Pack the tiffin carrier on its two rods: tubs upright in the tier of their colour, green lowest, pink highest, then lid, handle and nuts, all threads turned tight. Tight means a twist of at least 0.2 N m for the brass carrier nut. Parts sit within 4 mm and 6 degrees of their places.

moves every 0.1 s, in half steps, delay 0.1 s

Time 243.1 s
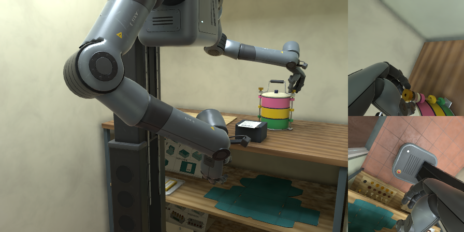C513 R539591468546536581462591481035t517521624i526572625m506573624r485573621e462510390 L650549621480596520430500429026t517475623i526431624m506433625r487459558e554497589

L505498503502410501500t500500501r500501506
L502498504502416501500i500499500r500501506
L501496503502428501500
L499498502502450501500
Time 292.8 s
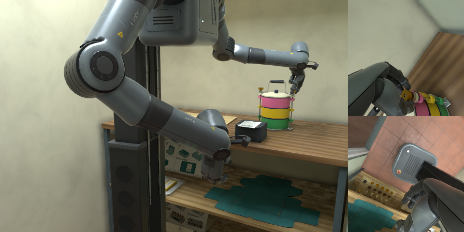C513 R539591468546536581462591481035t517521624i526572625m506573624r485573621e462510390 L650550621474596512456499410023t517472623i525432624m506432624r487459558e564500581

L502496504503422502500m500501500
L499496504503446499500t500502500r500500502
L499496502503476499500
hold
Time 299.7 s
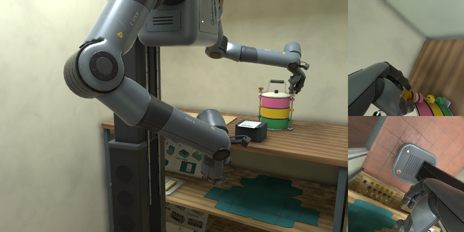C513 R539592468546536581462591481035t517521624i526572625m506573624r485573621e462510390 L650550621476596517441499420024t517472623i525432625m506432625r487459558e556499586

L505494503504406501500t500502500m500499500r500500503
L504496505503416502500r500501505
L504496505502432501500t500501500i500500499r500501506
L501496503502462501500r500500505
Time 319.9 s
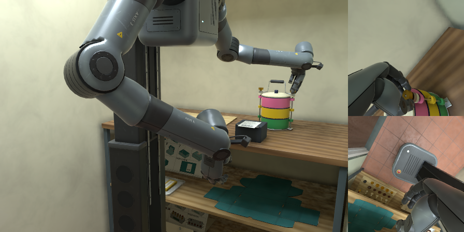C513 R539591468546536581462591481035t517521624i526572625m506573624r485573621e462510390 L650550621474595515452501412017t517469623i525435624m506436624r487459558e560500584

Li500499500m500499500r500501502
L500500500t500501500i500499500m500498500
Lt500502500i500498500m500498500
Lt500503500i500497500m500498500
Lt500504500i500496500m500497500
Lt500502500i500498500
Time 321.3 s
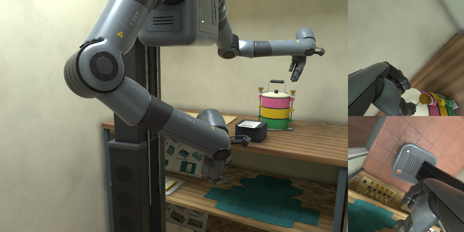C513 R539592468546536581462591481035t517521624i526572625m506573624r485573621e462510390 L648529622476596512462502407030t517477624i526430625m506430625r487460566e561496586

L465468530501466491500e492494509
L460490534501464491500
L460498534501464491500
L459500532501462491500
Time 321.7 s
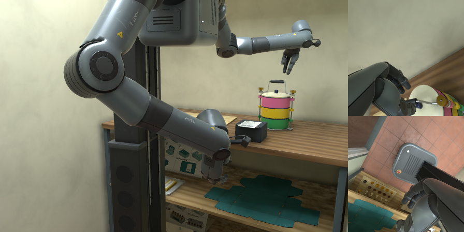C513 R539591468546536581462591481035t517521624i526572625m506573624r485573621e462510390 L641526628481598507486504401030t517477624i526430625m506430625r487460567e558496587

L459500532501462491500
L459502532501464491500
L459502532501464491500
L459504532501464491500
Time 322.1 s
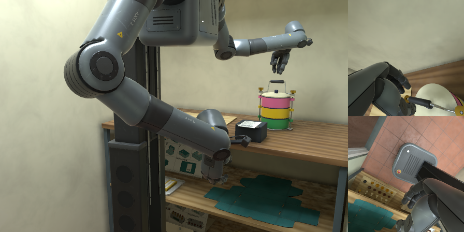C513 R539592468546536581462591481035t517521624i526572625m506573624r485573621e462510390 L632526635487599503514504401030t517477624i526430625m506430625r487460567e556498587

L459514532502464489500
L460526531502464489500
L460538531501464491500e489512495
L460548531501464491500e491512496
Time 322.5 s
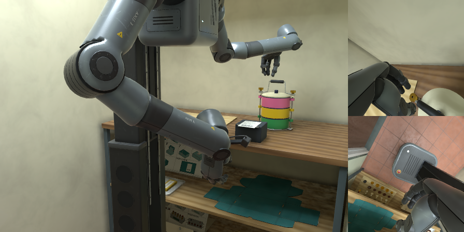C513 R539591468546536581462591481035t517521624i526572625m506573624r485573621e462510390 L623532642495600501542503409030t517477624i526430625m506430625r487460567e553501586

L465554527501468491500
L474554521500474493500
L485542512501484496500
L495520504501494498500
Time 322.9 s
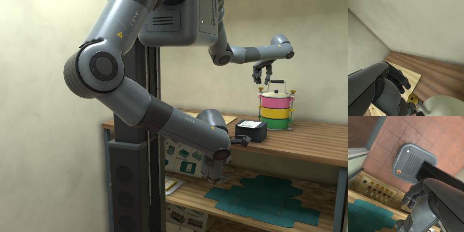C513 R539591468546536581462591481035t517521624i526572625m506573624r485573621e462510390 L617543647500600500559500419030t517477624i526430625m506430625r487460567e552504583

hold
hold
L498520499t500499500i500501500m500501500
L497536498500502500500
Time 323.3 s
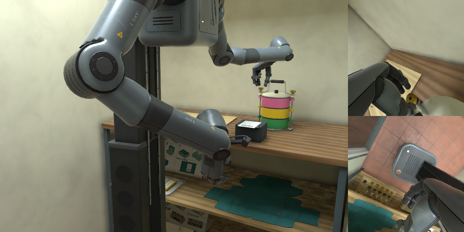C513 R539591468546536581462591481035t517521624i526572625m506573624r485573621e462510390 L617545647500600500559500419029t517476624i526430625m506430625r487460567e552505583

L498528499500504500500
hold
hold
hold
Lt500494500i500505500m500505500
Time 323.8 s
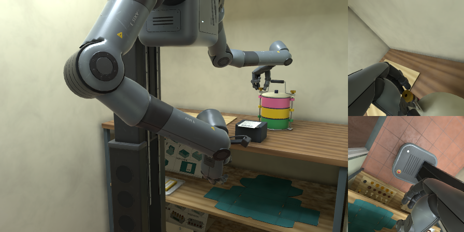C513 R539591468546536581462591481035t517521624i526572625m506573624r485573621e462510390 L617549647500600500558500418028t517475624i526431625m506431624r487460567e551506582

L500500500499502502500
L498500499499504502500i500505500m500505500
L499500497500510500500t501493498i500504499m500502499r500500499
L499502497498542499500t501485495i499507497m500505497r500500497
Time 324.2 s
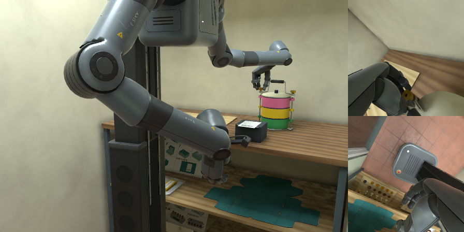C513 R539592468546536581462591481035t517521624i526572625m506573624r485573621e462510390 L617549647499600500551500414018t517470624i525435625m506435624r487460566e550506583

L498502496498578499500t501484495i499508497m500506497e409500523
L495500497499592497500t501490497i500506498m500505498r500500497
L494500498498594499500t501486496i499509498m500507498r500500497
L496502499498596499500t501481494i499512497m500509497r500500497e409470523
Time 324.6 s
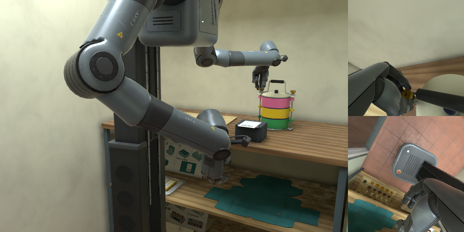C513 R539591468546536581462591481035t517521624i526572625m506573624r485573621e462510390 L617549646499600500493500400017t518469623i525434624m506436624r487460563e530504587

L494502501498594499500t501479492i499513496m500510496r500500497
L496502502498594499500t501480493m500509496r500500497
L498502503498588499500t501483494i499511497m500508497
L498500503499554497500t501484495r500499498
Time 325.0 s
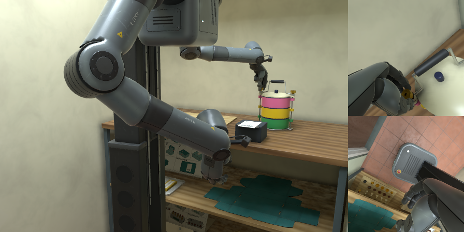C513 R539592468546536581462591481035t517521624i526572625m506573624r485573621e462510390 L616549646499600501430500429016t517468623i525435624m506436624r487460559e517495593

L499500504499518497500t500485495i499510497m500507497r500499498
L499500504498502499500t500486495
Li499509497m500506498r500499499
hold
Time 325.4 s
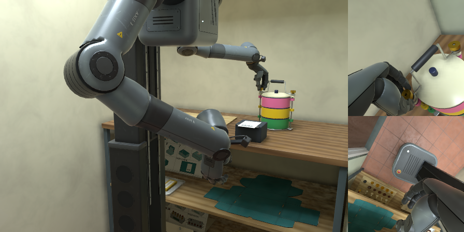C513 R539592468546536581462591481035t517521624i526572625m506573624r485573621e462510390 L617549646500600500424500435017t517469623i525436624m506437623r487459557e516494593

L499500502500498500500t500488497i500506499m500504499
L502500501500486500500t500496499i500502499m500501499
L503500499499468502500t500501500i500499500m500499500r500501500
L503502499499442502500t500501500m500499500e527530485
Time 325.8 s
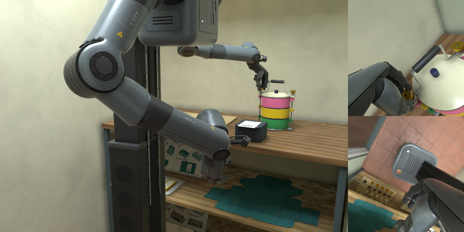C513 R539591468546536581462591481035t517521624i526572625m506573624r485573621e462510390 L617549646500600500437499423020t517471623i525434624m506435624r487459557e517496592

L501502498502418501500t500501500i500498500m500498500
L502500497502406501500t501502500i500498500m500498500
L505498496502404501500i500498500m500498500
L504500498501404503500e594522479
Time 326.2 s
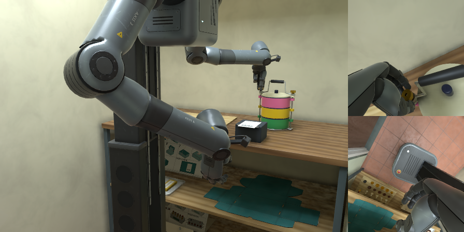C513 R539591468546536581462591481035t517521624i526572625m506573624r485573621e462510390 L617549646501600500493500400024t517473623i525432624m506433624r487459557e530505587

L504500498501406503500t500502500m500499500r500501504
L503498502503416502500r500501505
L502498501501432503500r500500504
L500498500501460503500
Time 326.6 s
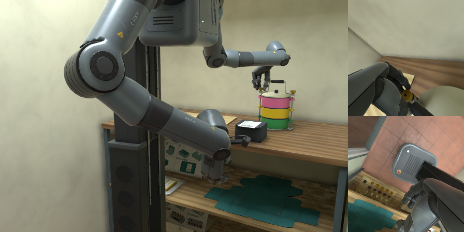C513 R539592468546536581462591481035t517521624i526572625m506573624r485573621e462510390 L617549647500600500553500415026t517475623i525431625m506432624r487460561e550506582

Lm500499500r500500503
hold
hold
hold
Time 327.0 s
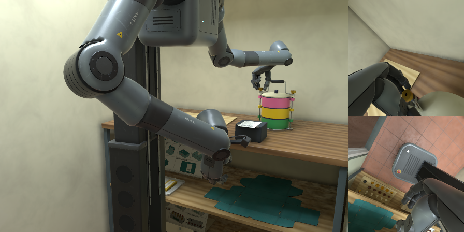C513 R538591468546536581462591481035t517521624i526572625m506573624r485573621e462510390 L617549646500600500558500418027t517475623i525431625m506432624r487460564e552505582

hold
L503500499
L503500499
hold
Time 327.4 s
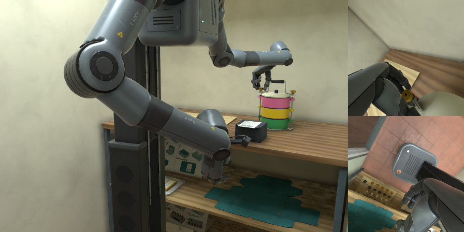C513 R539591468546536581462591481035t517521624i526572625m506573624r485573621e462510390 L617549646500600500558500418027t517475623i525431625m506431624r487460564e552505582

hold
L501500503500502500500t500496500i500504500m500504500r500500502
Lm500504501
L500502500500502500500t500496500i500505500r500500502
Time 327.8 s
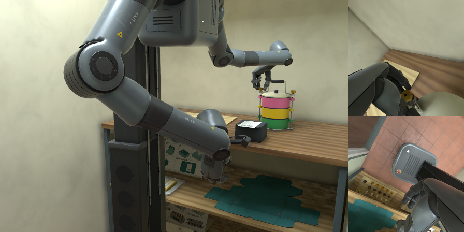C513 R539591468546536581462591481035t517521624i526572625m506573624r485573621e462510390 L617549647500600500557500418022t517472623i525434625m506434624r487460566e552505582

L499502497498512499500t500499500i500501500m500501500
L499502497498550499500t501489497i500505498m500505497r500500499e438504516
L499502494498588499500t502481494i499509497m500509496r500500497
L496502495498606499500t502484495i499508498m500508497
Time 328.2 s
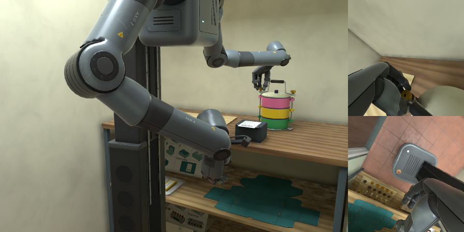C513 R539592468546536581462591481035t517521624i526572625m506573624r485573621e462510390 L617549646500600500524500403017t517469623i525436624m506435624r487460565e540506585

L494502498499610497500t502482494i499510497m500509496r500500497e389472529
L494502501499610497500t502480492i499512496m500511495r500500497
L494502501498610499500t502477491i499513495m500512495r500500497
L495502504498606499500t502475490i499514495m500513495r500500497
